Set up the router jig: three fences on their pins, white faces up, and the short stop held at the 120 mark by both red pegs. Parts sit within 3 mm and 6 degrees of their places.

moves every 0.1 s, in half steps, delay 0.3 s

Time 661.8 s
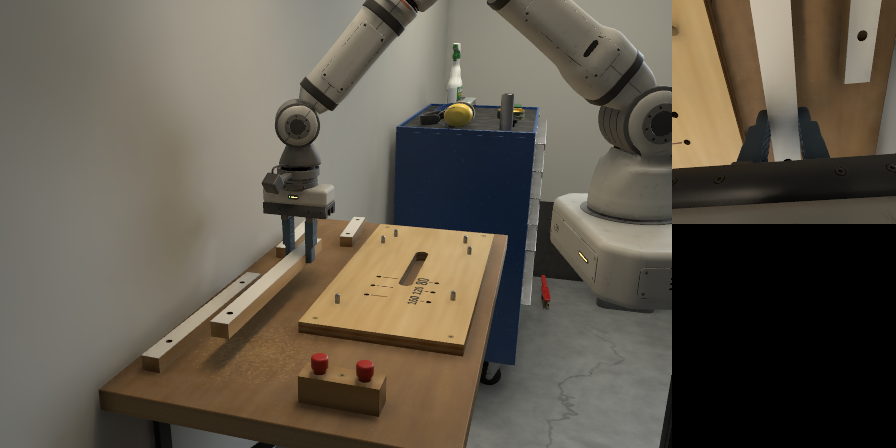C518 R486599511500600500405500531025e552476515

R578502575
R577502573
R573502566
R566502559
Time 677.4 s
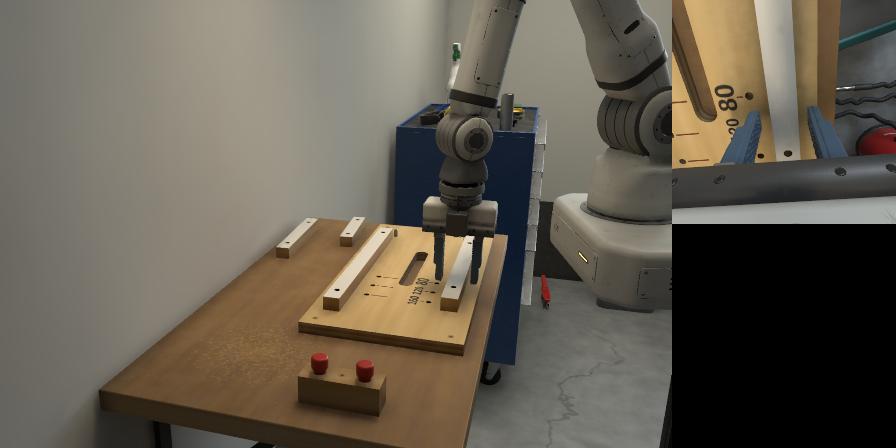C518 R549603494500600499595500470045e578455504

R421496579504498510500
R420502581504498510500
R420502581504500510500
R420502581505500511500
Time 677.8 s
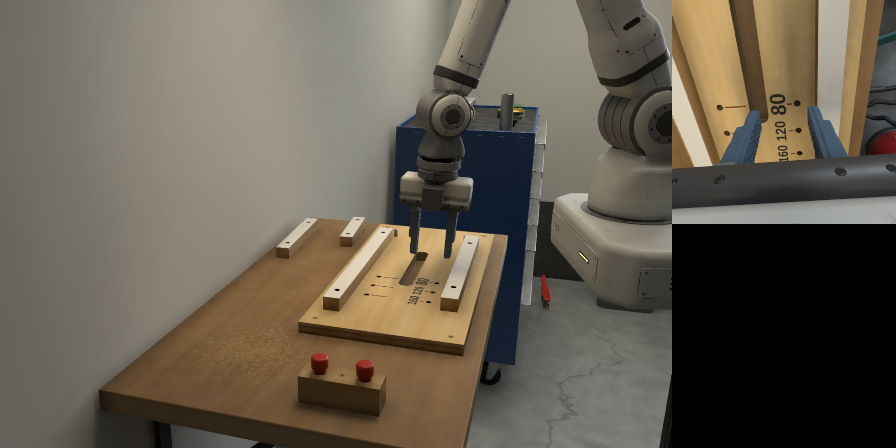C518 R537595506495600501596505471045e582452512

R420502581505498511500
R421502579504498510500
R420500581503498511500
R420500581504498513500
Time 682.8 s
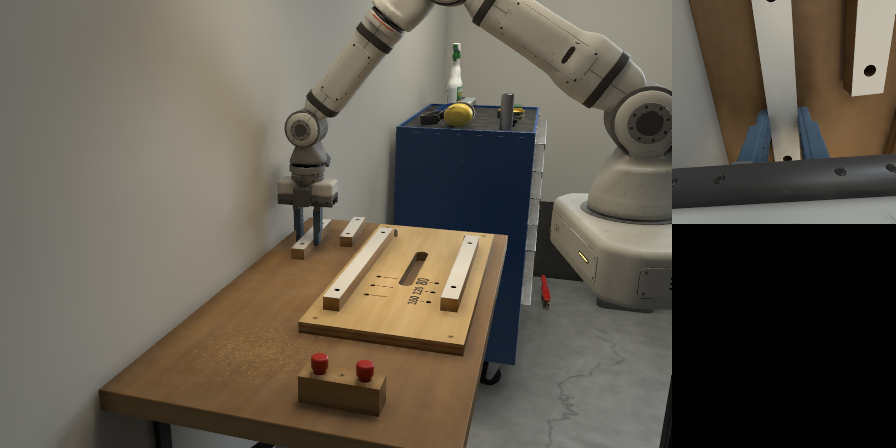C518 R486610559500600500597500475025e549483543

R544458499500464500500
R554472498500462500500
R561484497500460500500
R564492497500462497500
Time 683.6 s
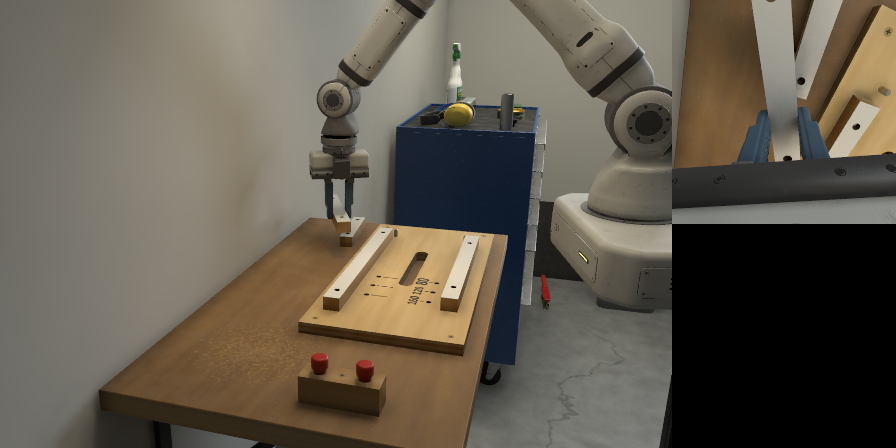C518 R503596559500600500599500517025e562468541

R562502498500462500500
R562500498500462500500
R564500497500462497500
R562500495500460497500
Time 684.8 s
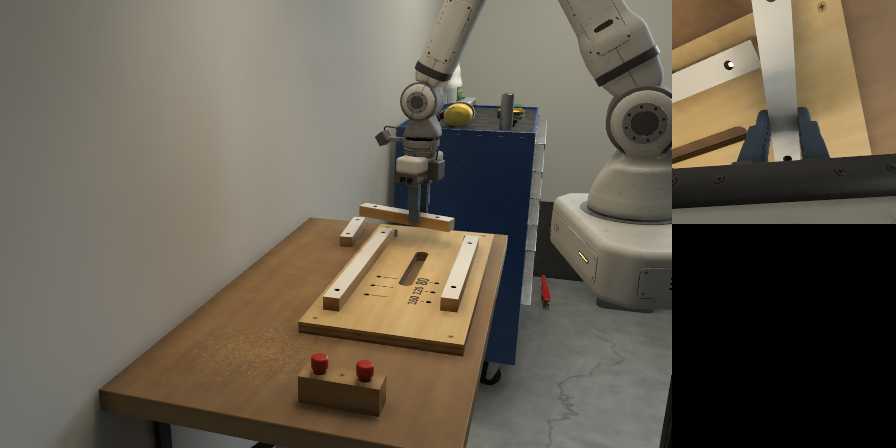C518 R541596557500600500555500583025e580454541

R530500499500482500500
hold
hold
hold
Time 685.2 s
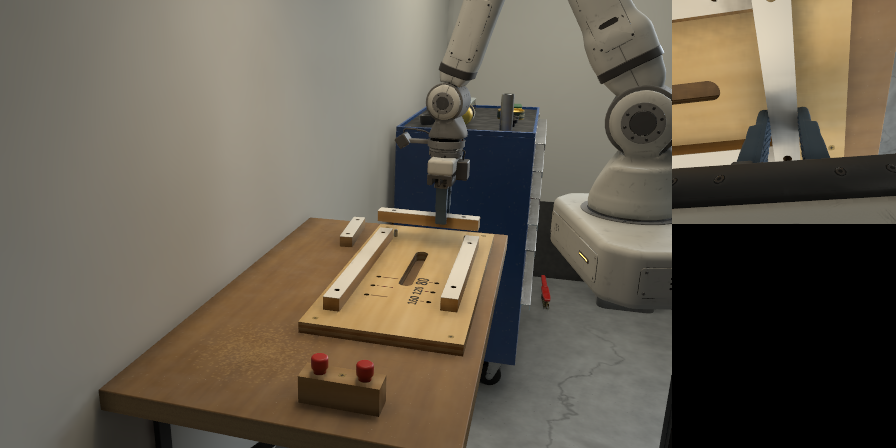C518 R553597556499600500531500595025e586452541

R501506499
R500514500
R500518500
R500516500
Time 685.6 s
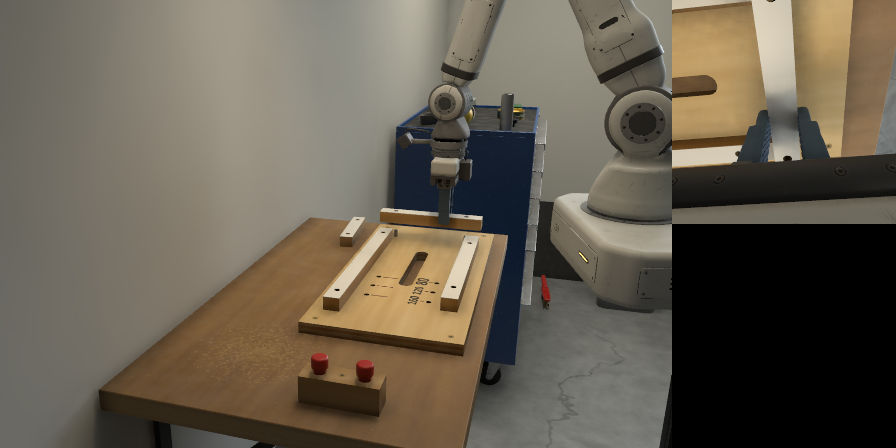C518 R554597556500600500530500595025e586451541

R500516500
R500520500
R500522500
R500522500
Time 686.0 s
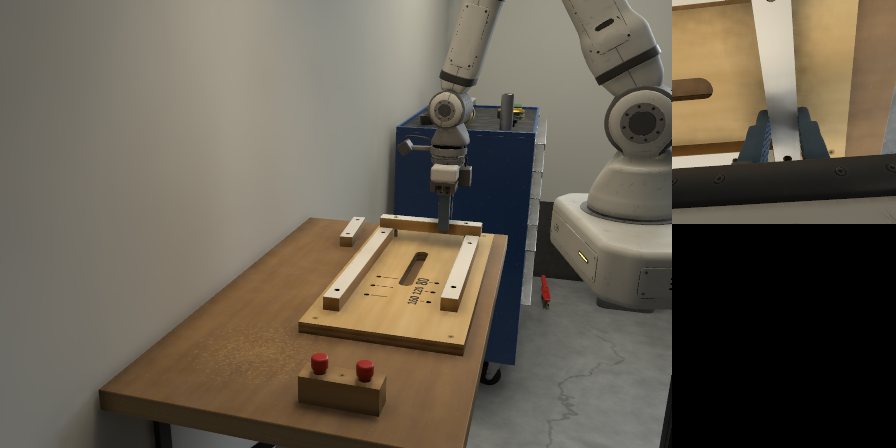C518 R554600556500600500530500595025e583453543

R500514500
hold
hold
R500502500500500500521
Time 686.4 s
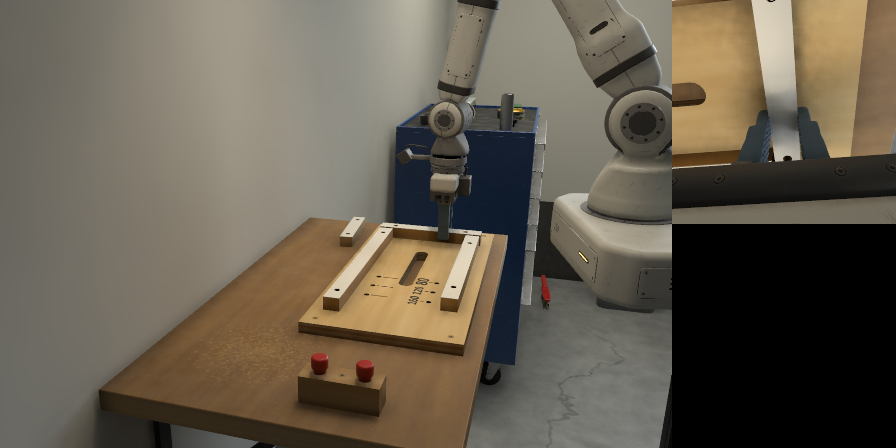C518 R554604556500600500530500595025e579456545

hold
hold
hold
hold
hold
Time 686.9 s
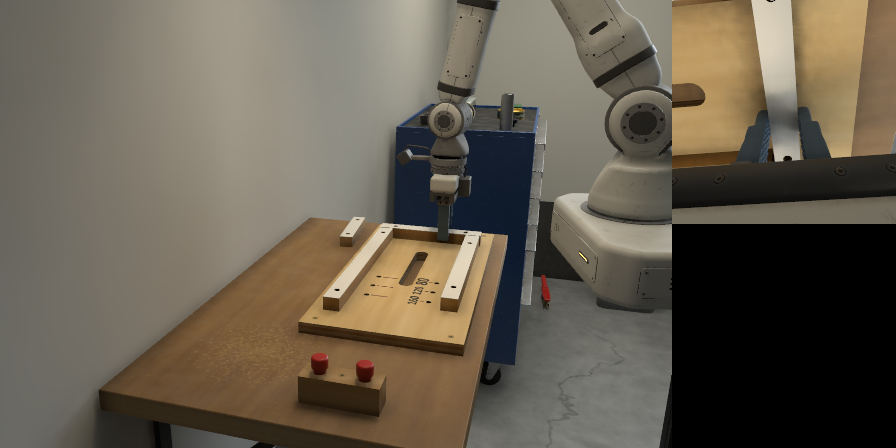C518 R554605556500600500530500595031e578456545

R500488500
R500468500
R494454503500508500500
R482454507500520500500
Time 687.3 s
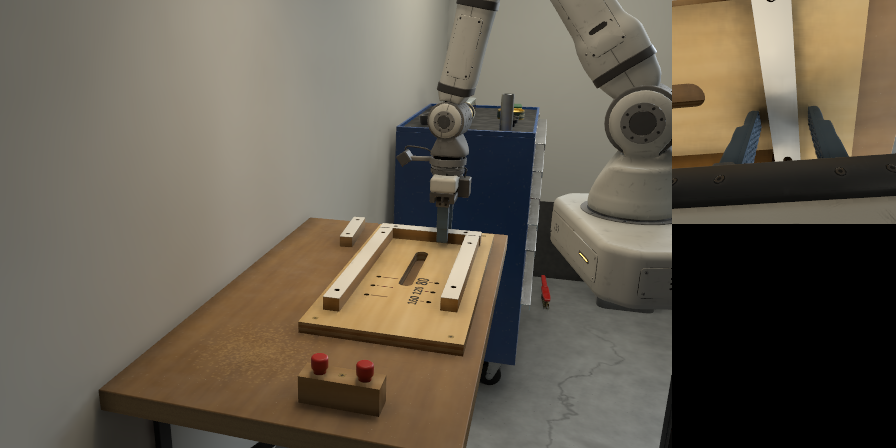C518 R554605556500600500530500595046e578457545

R469466514500530500500
R462482518500536500500
R460494519500538500500
R459500518500538500500
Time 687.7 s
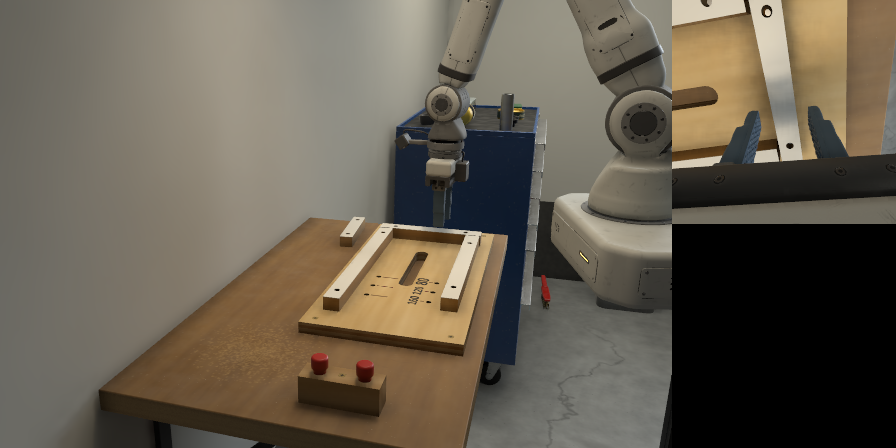C518 R551596557499600500539500592046e585452542

R459502518500538500500
R460502516500538500500
R459502518500538500500
R462502518500538500500
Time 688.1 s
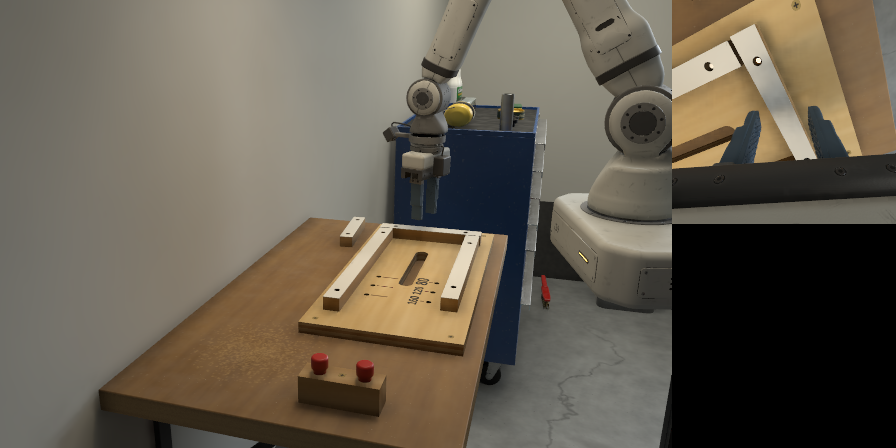C518 R543595561500600500562500578046e583453542

R462502518500538500500
R462502518500538500500
R459502518500538500500
R459502518500538500500
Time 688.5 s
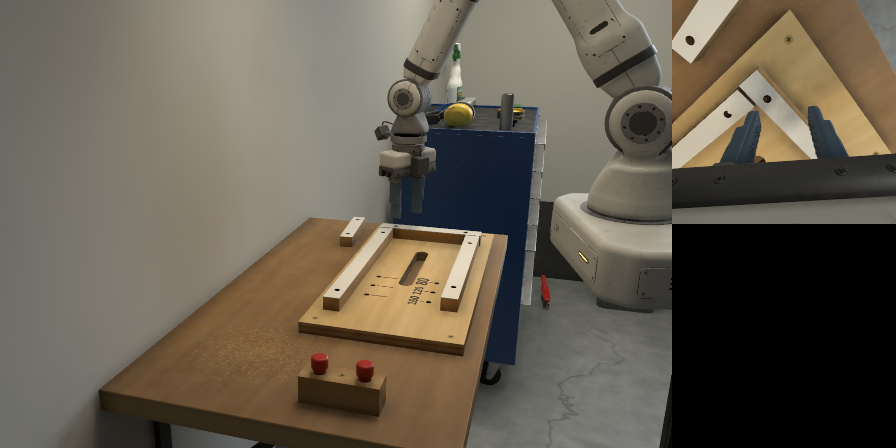C518 R534596564500600500581500558046e579456544

R460502516501538501500
R460500516501538501500
R460502516500538500500
R459502518500538500500
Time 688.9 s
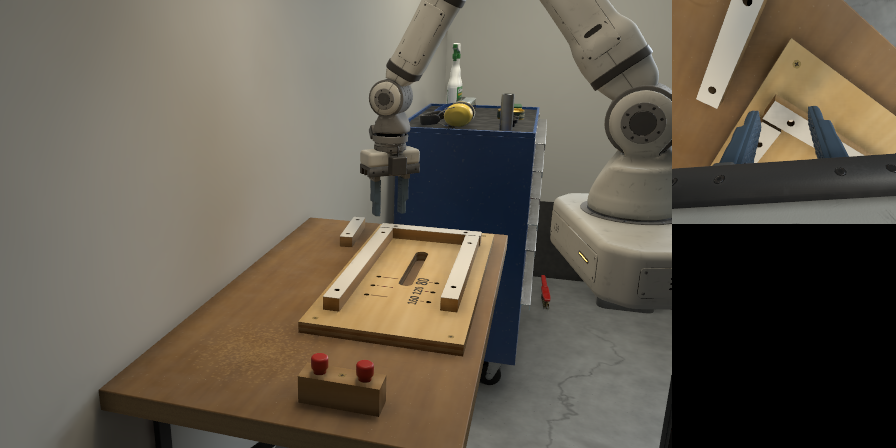C518 R526596568500600500594500533046e574460546

R462502518500536500500
R462500518500536500500
R462502518500538500500
R460502516500536500500
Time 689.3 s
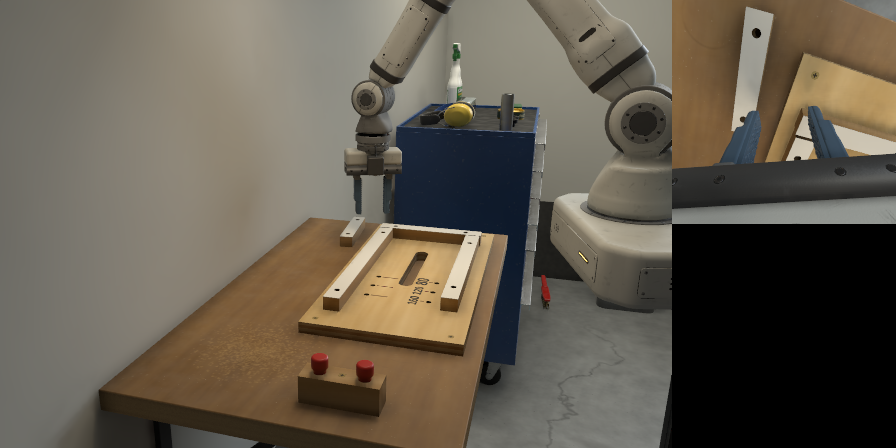C518 R517597571500600500600500506046e570463548

R470502512500528500500
R486500505
hold
R500498500501500501500
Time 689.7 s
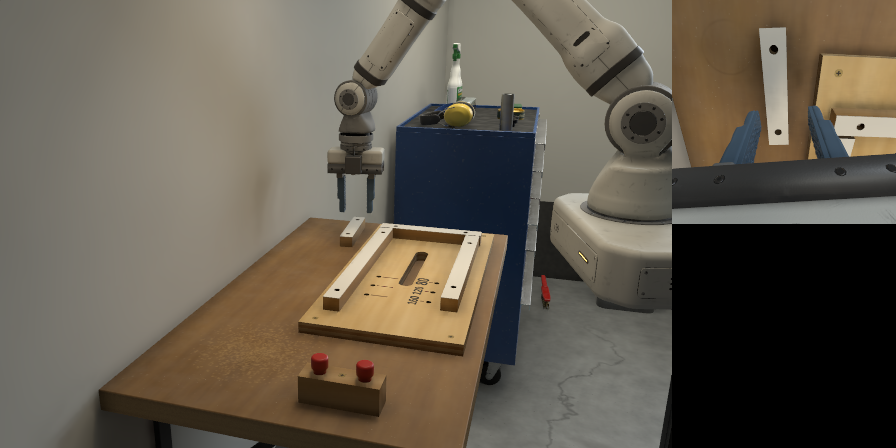C518 R509597575500600500598499481046e566467550

hold
hold
R500516500
R500534500
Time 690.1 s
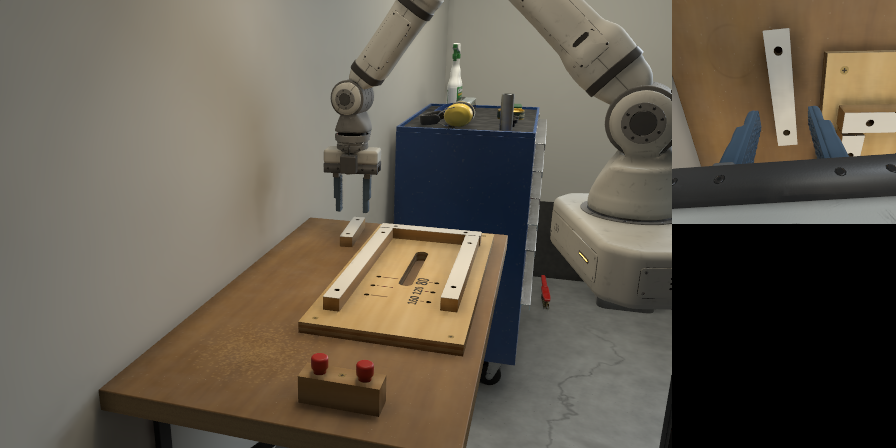C518 R508597575500600500597500477046e565468550

R500548500
R499550501
R500542500
R500532500
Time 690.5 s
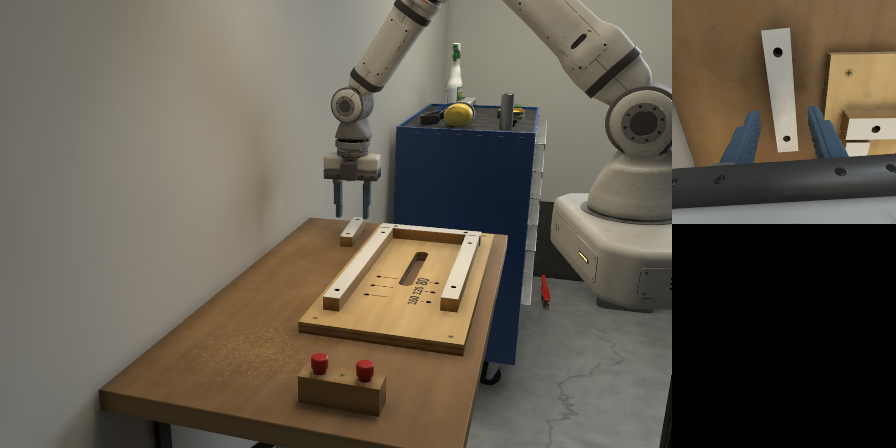C518 R508602575500600500597500477046e563470551

hold
R501506499
hold
R500500500500500500460
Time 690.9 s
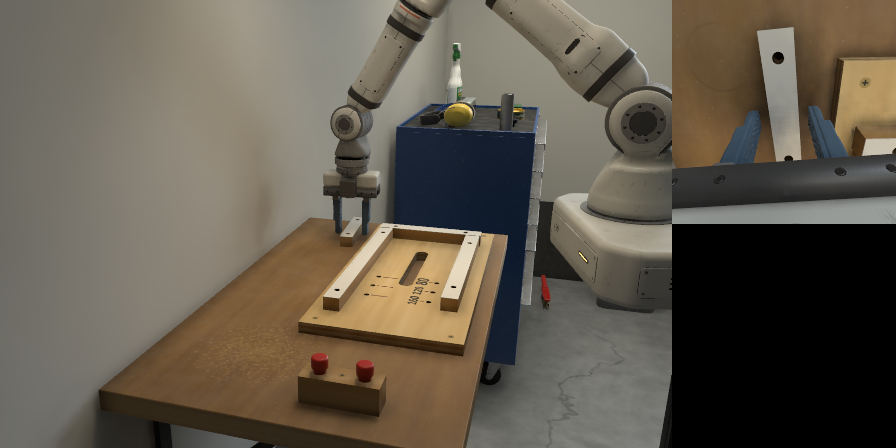C518 R508610575500600500597500477046e559475553

R500498500500500500460
R500498500500500500460
R500500500500500500463
R500500500
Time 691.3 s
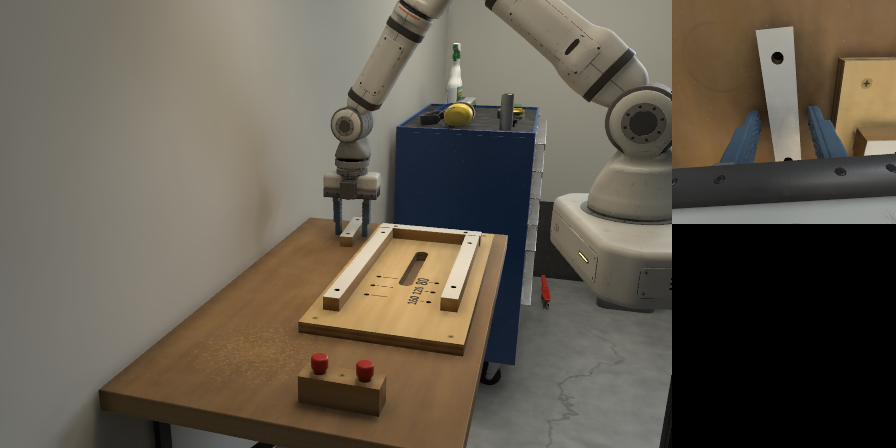C518 R508610575500600500597500477046e559475553

hold
hold
hold
R501478499500498500500
R501454496500494500500
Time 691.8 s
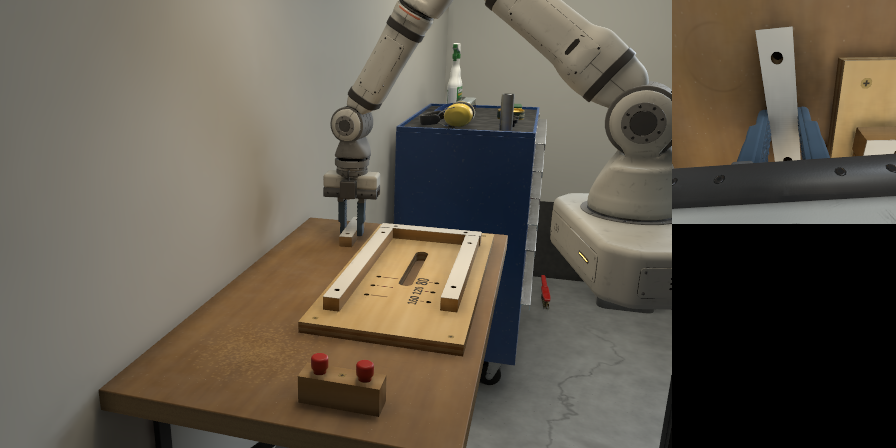C518 R508610575500600500597500477025e559475553

R505438482500484500500
R510438465500472500500
R515452446500464500500
R518468435500462500500
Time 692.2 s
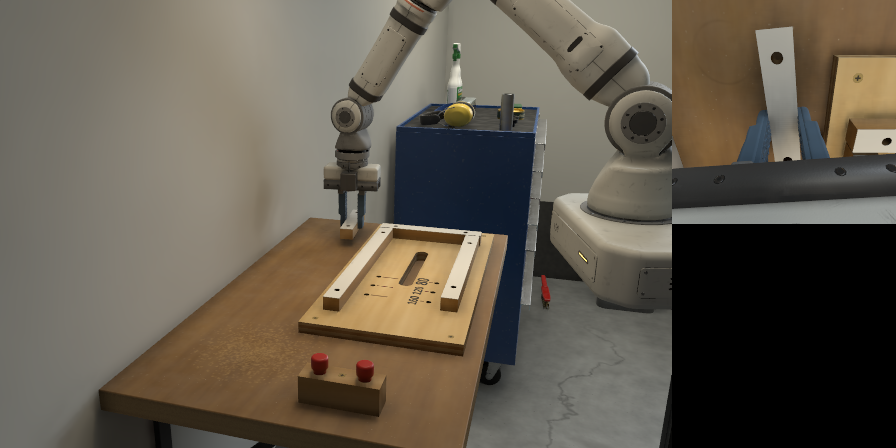C518 R508604575500600500598500480025e561473552

R518484427499462499500
R517492425499462499500
R518498424500462500500
R519500425500462500500
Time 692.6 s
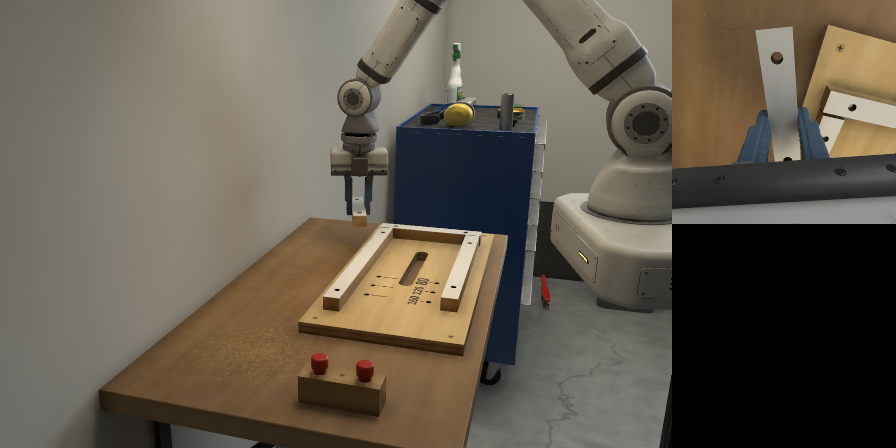C518 R511596565500600500600500502025e567464544

R521502424499460499500
R519502425499460499500
R519502425500462500500
R519500425499462501500
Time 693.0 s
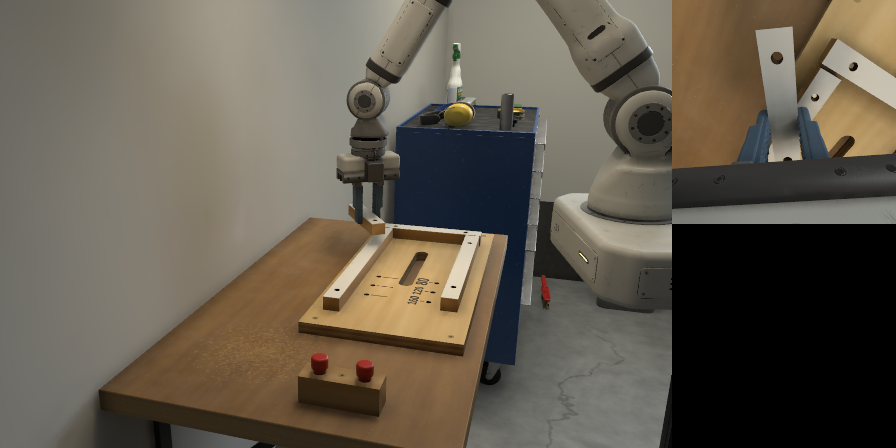C518 R516595547500600501594500533025e569461536

R519500425499462501500
R519500425500462500500
R518502424499462499500
R518500424499462499500
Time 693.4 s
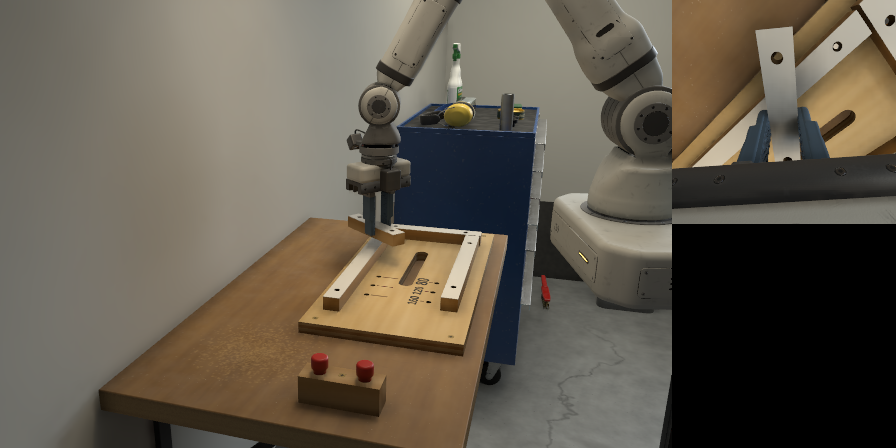C518 R520595532500600500581500558025e571458528

R519500425500462500500
R519500425500462500500
R519502425499462501500
R518502427497462500500
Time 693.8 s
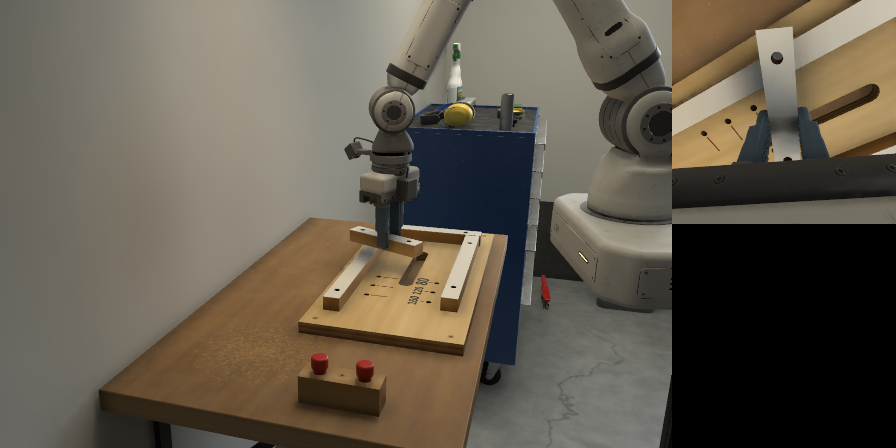C518 R523596518500600500565500576025e572457519

R515500435499466499500
R513500448500474500500
R508500470500486500500
hold
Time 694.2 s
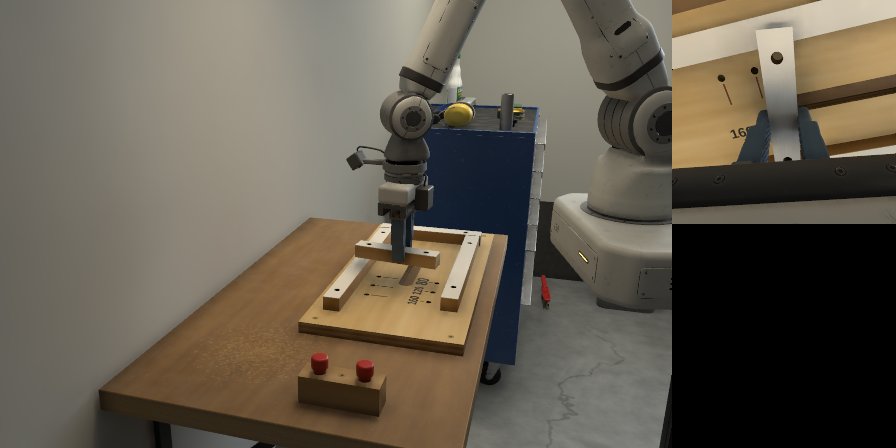C518 R528596500500600500539500592025e574456511

R500500500
hold
hold
R501508501
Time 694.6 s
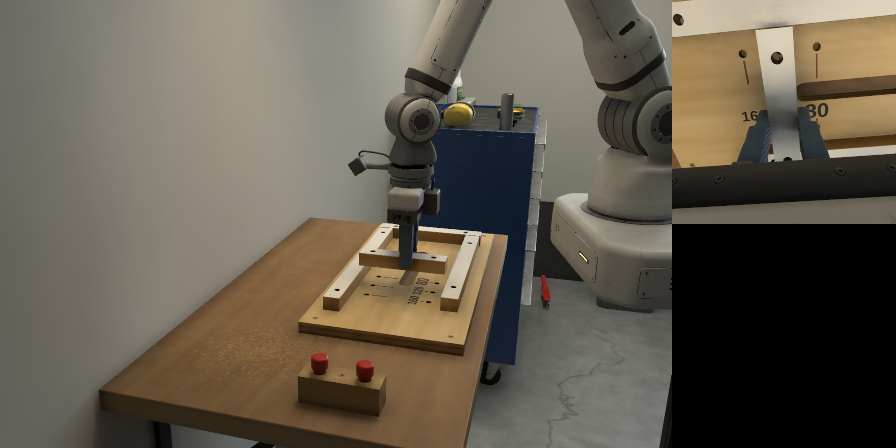C518 R529596495500600500530500595025e575456507

R501516501
R500518500
R500516500
R501518499
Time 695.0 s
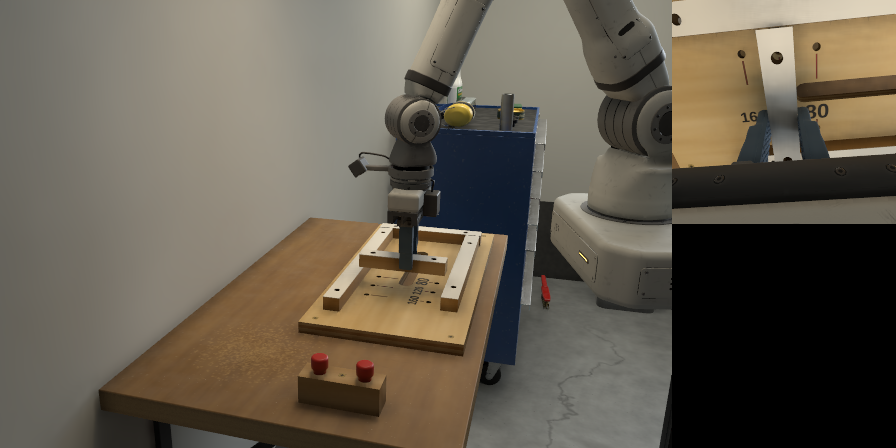C518 R530597495500600500530500595025e575457507

R500522500
R500522500
R500520500
R500518500
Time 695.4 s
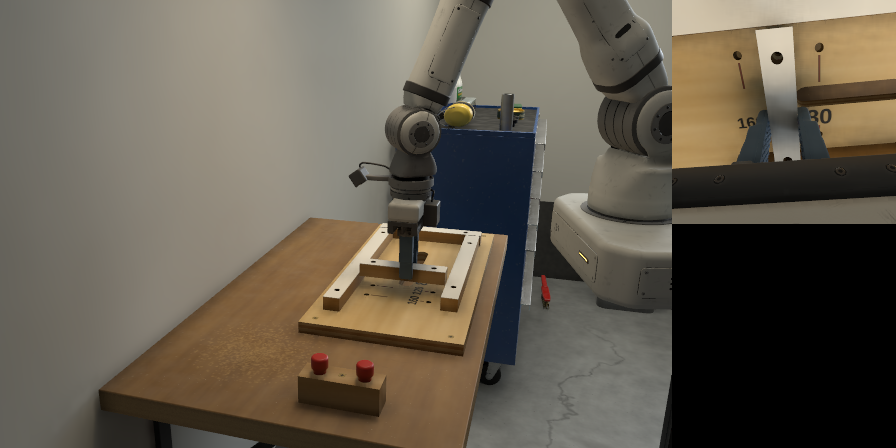C518 R530601495500600500530500595025e572459506

R500514500
R500508500
hold
hold
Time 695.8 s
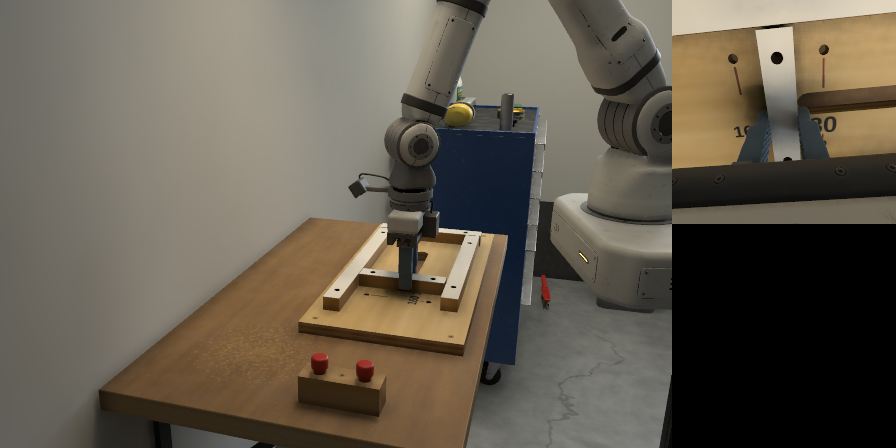C518 R529605495500600500530500595025e568461505

R500504500500498500517
hold
R500504500500500500500
hold
hold
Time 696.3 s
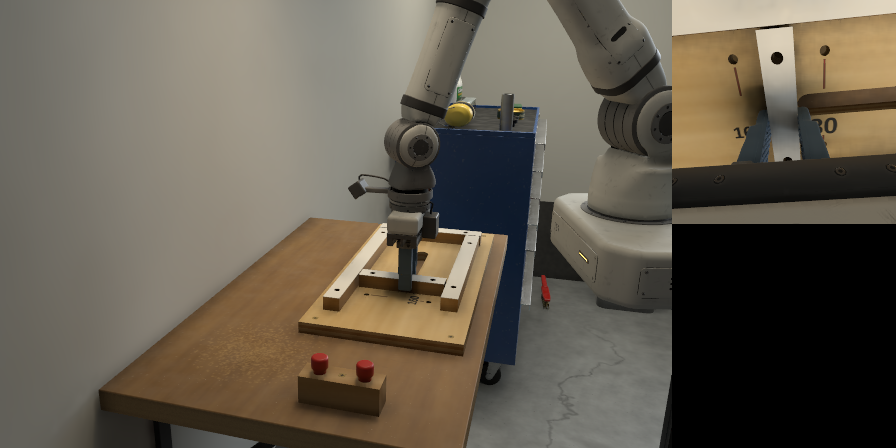C518 R529605495500600500530500595026e568462505

hold
R501488501
R501466501
R499444490
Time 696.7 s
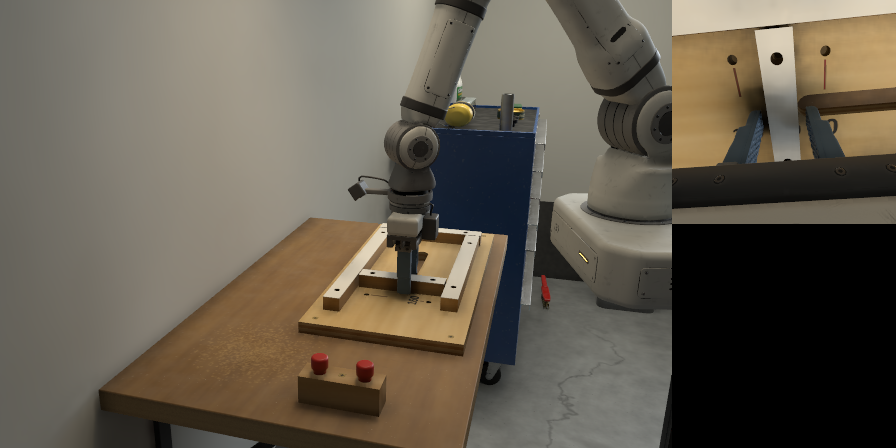C518 R529606495500600500530500595042e567462505

R493428470
R485434442
R476454415
R472478396
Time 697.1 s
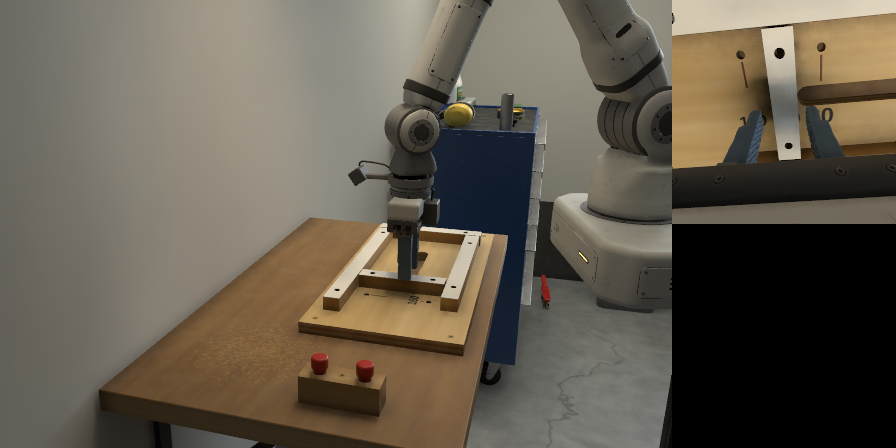C518 R529598494500600500530500595042e572458506

R469492391
R471500389
R471502389
R471502389
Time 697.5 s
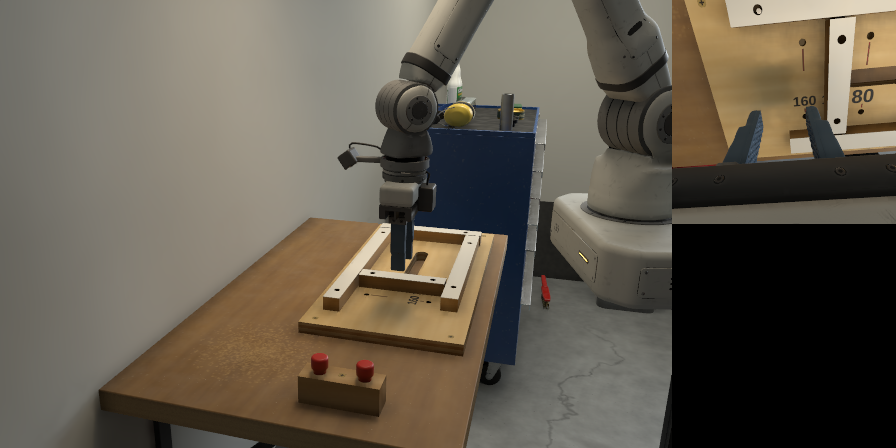C518 R524590476500600500530500595042e577456500

R469500391
R469500391
R469502391
R472502394
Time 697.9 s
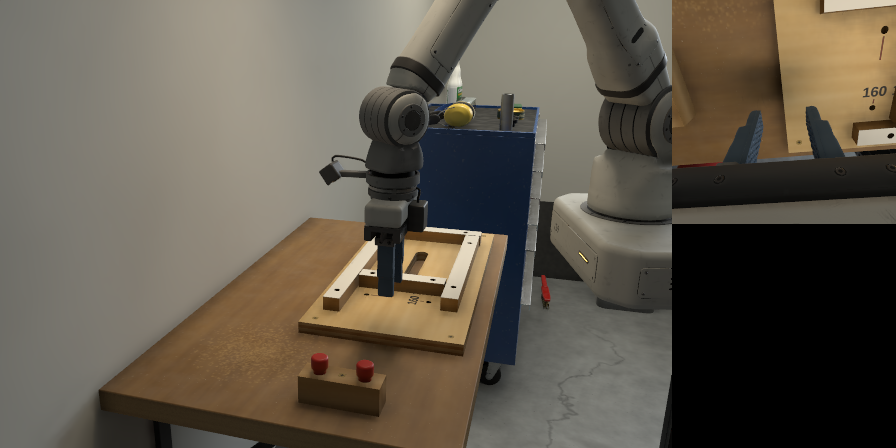C518 R519590455500600500530500595042e574462488

R473502401
R477500416
R481500435
R488500459
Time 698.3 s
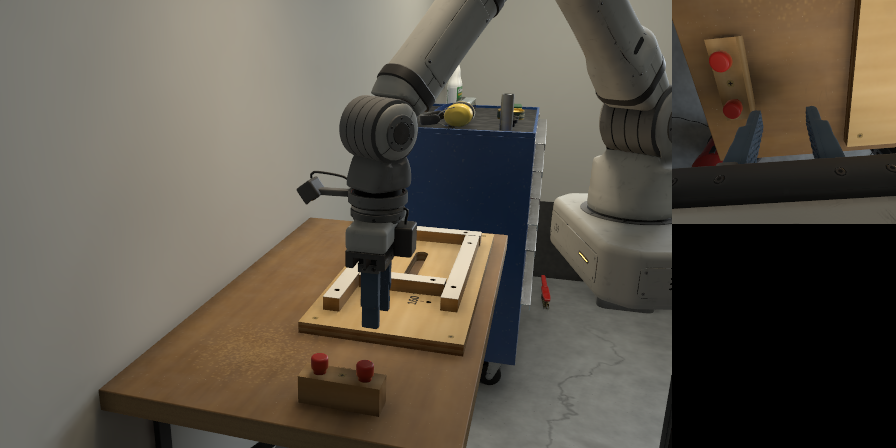C518 R513590433500600500530500595042e570472477

R496500482
hold
hold
hold
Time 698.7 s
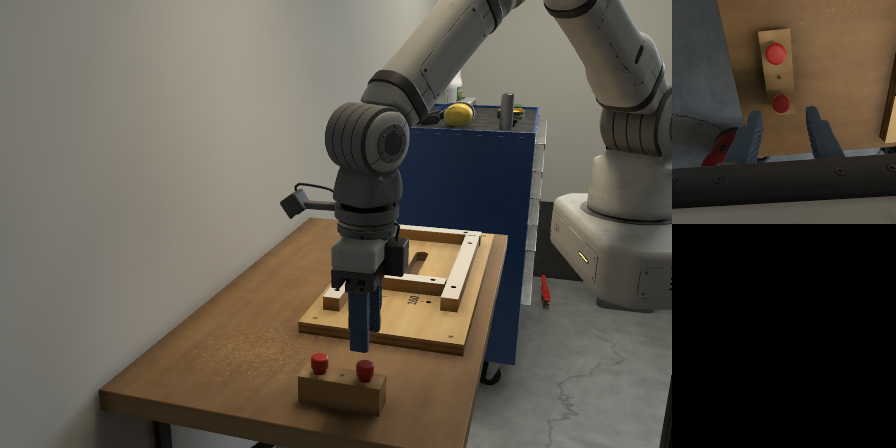C518 R509591418500600500530500595042e568479469

R500514500
R500530500
R500542497
R500542497
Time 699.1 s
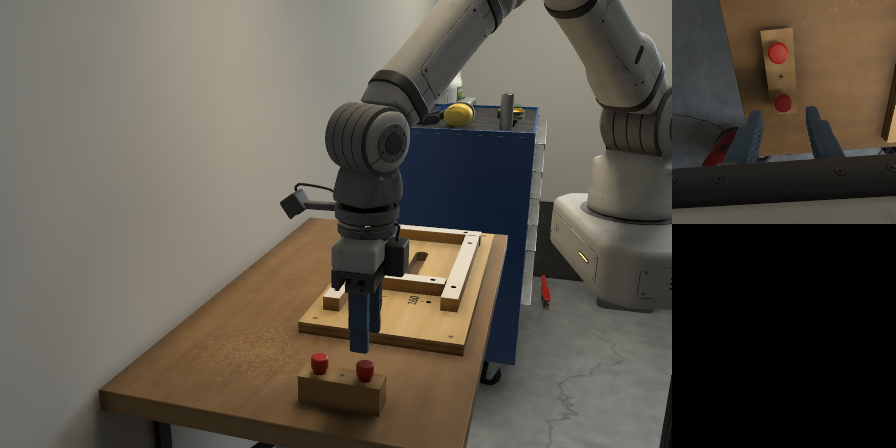C518 R509591418500600500530500595042e568479469

R500536500
R501528501
R500514500
hold
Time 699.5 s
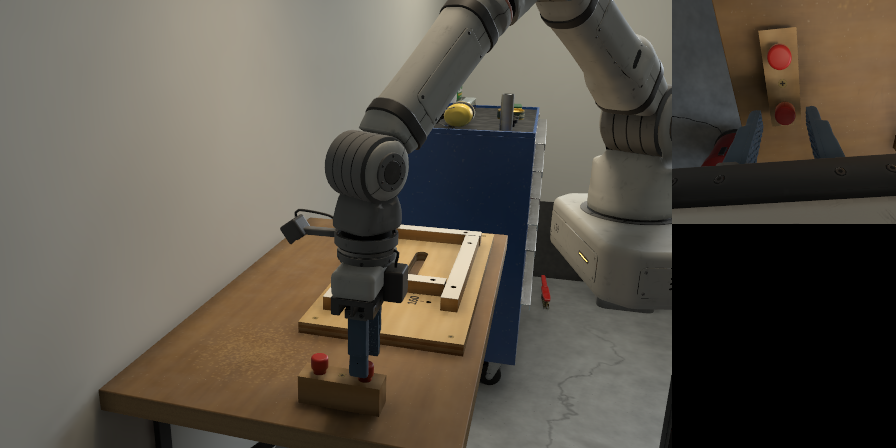C518 R509599417500600500530500595042e566483467

hold
R500500500500500500460
R500500500500500500460
R500500500500500500460
hold
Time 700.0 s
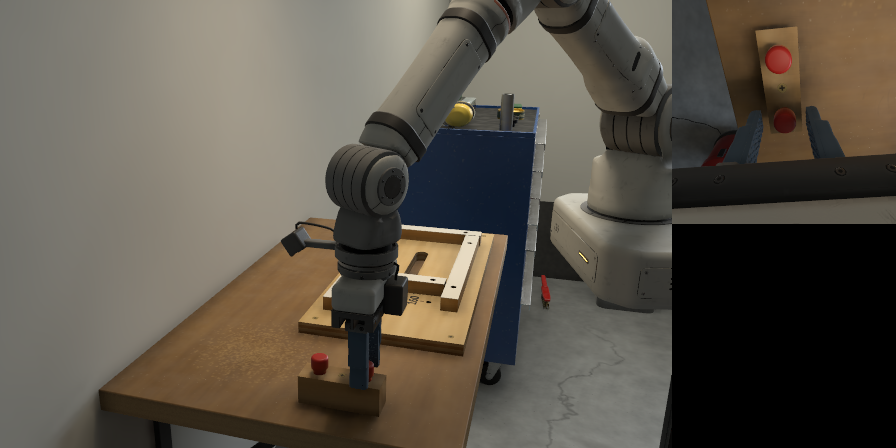C518 R509602417500600500530500595042e565485466

hold
hold
hold
hold
